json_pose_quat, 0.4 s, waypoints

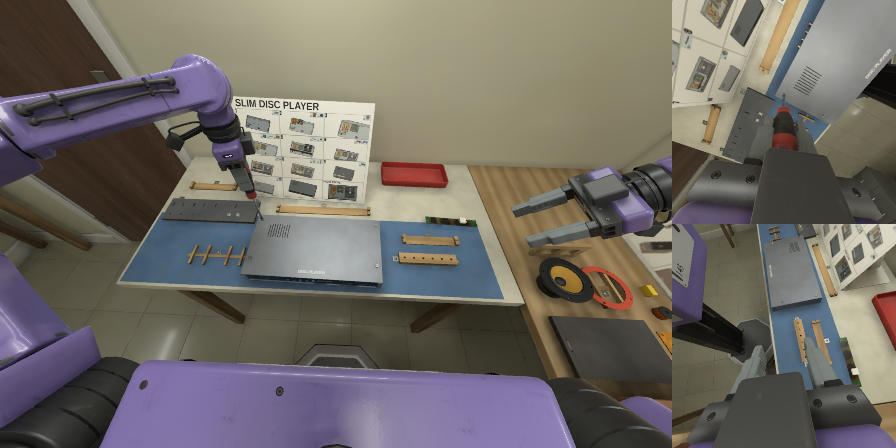R 361 -332 259, 3 71 -71, 100 -3 0, 55. L 506 236 205, -1 0 -100, -96 -28 0, 30. Base. Head 2 55. Camera 121 3 590, 57 2 -82, 4 -100 0
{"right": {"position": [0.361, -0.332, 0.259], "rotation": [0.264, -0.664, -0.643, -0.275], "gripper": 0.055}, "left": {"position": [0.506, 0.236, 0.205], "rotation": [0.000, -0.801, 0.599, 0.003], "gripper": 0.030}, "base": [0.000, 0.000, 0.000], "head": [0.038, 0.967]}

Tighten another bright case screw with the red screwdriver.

{"right": {"position": [0.361, -0.333, 0.259], "rotation": [0.263, -0.662, -0.647, -0.271]}, "left": {"position": [0.504, 0.236, 0.201], "rotation": [0.001, -0.318, 0.948, -0.001], "gripper": 0.021}}
